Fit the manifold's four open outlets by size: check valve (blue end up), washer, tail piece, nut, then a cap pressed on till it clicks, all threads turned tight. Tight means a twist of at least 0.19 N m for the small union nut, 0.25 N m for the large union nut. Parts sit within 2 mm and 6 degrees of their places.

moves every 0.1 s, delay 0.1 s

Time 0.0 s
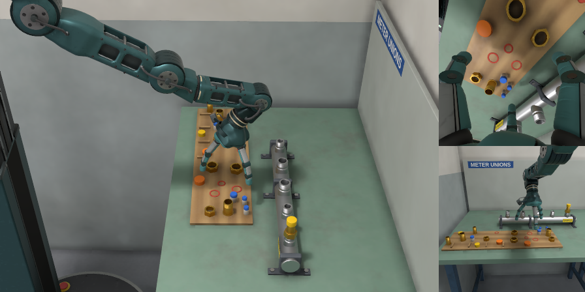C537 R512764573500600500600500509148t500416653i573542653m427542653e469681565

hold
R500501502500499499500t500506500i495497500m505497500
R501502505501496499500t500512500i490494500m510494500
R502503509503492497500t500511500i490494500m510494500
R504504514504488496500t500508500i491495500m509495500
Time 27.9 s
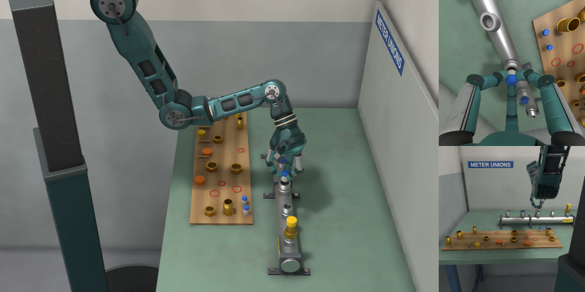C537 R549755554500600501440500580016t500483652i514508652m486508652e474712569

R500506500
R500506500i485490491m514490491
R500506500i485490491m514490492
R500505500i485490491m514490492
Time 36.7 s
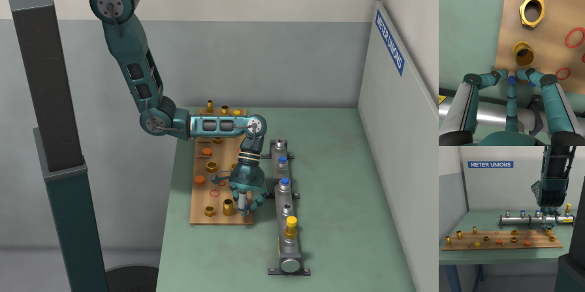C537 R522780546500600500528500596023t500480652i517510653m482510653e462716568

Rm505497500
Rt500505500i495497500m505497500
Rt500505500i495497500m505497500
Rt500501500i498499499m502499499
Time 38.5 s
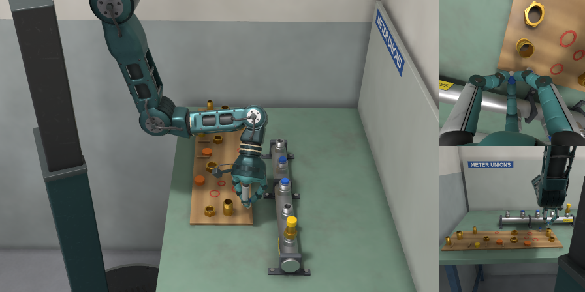C537 R523772545500600500522500598009t500487652i511506652m488507652e461716568

R518475489500481500500
R520477488500482500500
R520480488499482500500
R522481487499482500500
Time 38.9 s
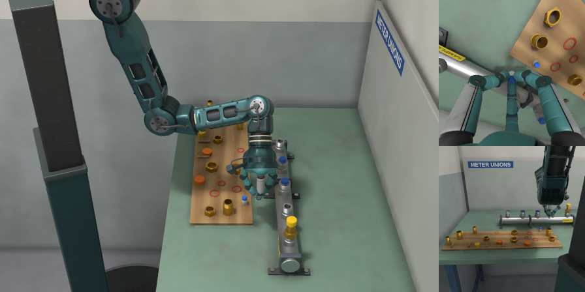C537 R531760540500600500494500600009t500487652i511506652m488507652e465715566

R523484486500482500500
R524485485500482499500
R524488486500484499500
R522492486500487500500
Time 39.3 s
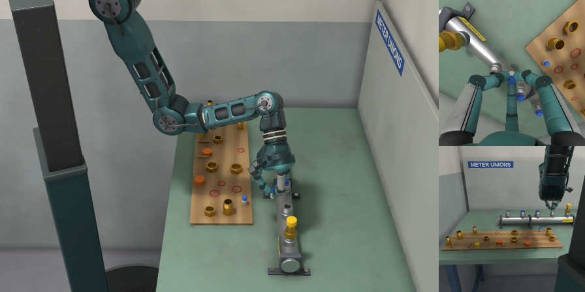C537 R541754534500600500468500595009t500487652i511506652m488507652e472713564

R519497488500492500500
R515500491500496500500
R510502495
R505502498500499499500
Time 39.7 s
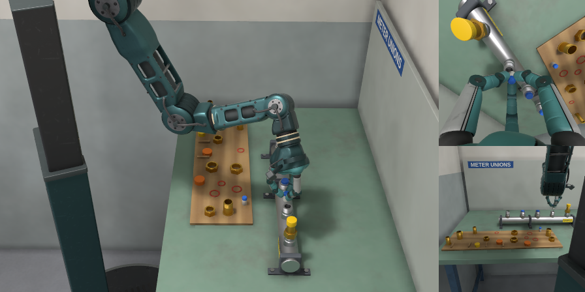C537 R548753530499600500459500591009t500487652i511506652m488507652e478710561

hold
hold
hold
hold
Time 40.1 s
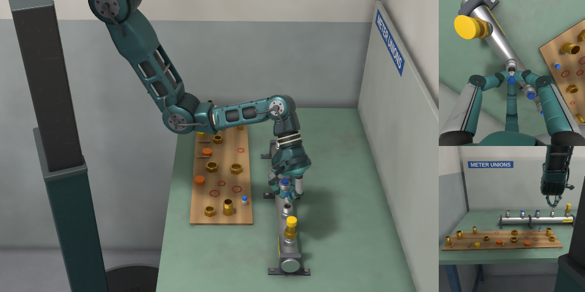C537 R549753529500600500458500591009t500487652i511506652m488507652e479710560

hold
R500502500
R500504500
R500505500
R500506500
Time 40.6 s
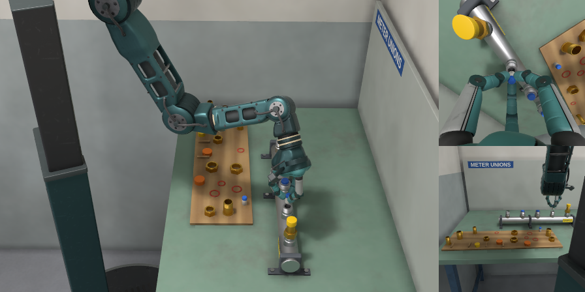C537 R549754529500600500458500591009t500487652i511506652m488507652e479710560

R500506500
R500506500
R500506500
R500506500
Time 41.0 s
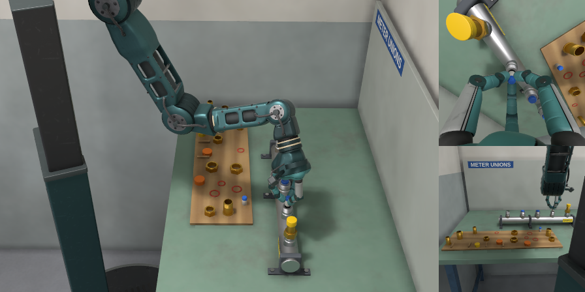C537 R549757529500600500458500591009t500487652i511506652m488507652e478710561

R500505500
R500505500
R499507500
R499508500
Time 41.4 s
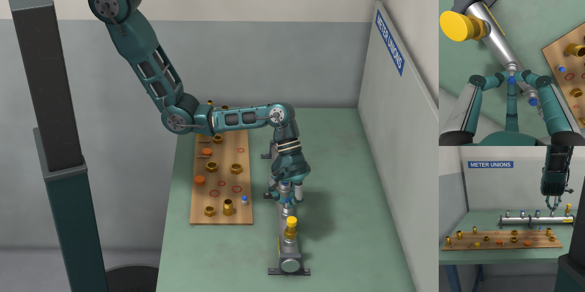C537 R549758529500600500458500591009t500487652i511506652m488507652e478710561

R499507500500500501500
hold
hold
R500502500
R500500500t500509496i488493494m512493494
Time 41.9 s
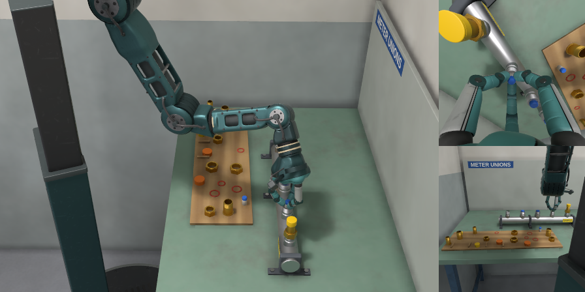C537 R549760529500600500458500591009t500487652i511506652m489507652e478710561

Rt500503498i496498498m504498498
Rt500499500i501500500m499500500
Rt500499500
Rt500498500i501501500m499501500
Rt500498500i502501500m498501500
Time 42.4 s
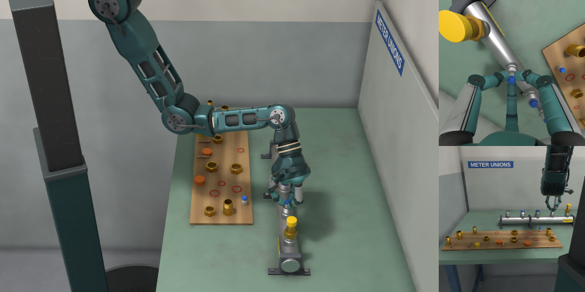C537 R549760529500600500458500591012t500485652i512507653m487507652e478710561

Rt500498500
Rt500499500
R500499500i502501500
R500494500t500499500
R500489500m499501500
R501487501
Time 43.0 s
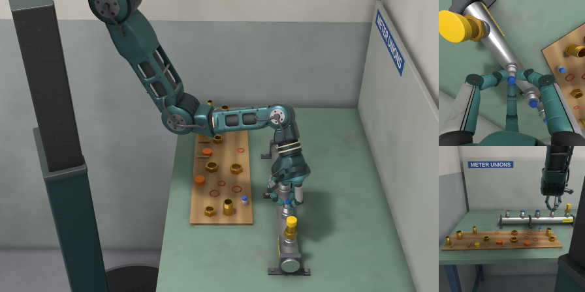C537 R549759529500600500458500591018t500483652i515509652m485509652e478710561

R500489501
R501493500
hold
hold
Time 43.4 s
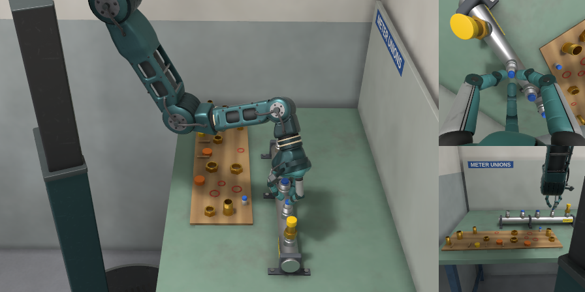C537 R549755529500600500458500591019t500482652i515509653m484509652e479710560

Rt500502500i497499500m502499500
Rt500504500i496497500m504498500
Rt500504500m504498500
Rt500504500i495497500m504497500
Rt500504500i495497500m504497500
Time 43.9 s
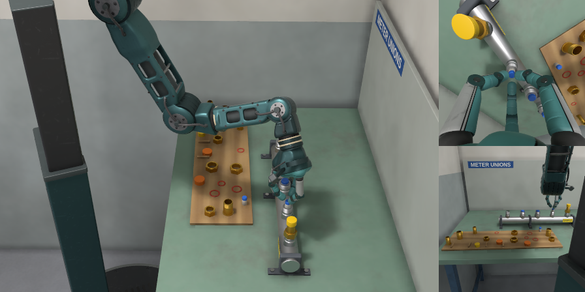C537 R549755529500600500458500591012t500485652i512507653m487508653e479710560

Rt500504500i495497500m504497500
Rt500504501i495497500m505497500
Rt500504501i496498500m505497500
Rt500505500i497498499
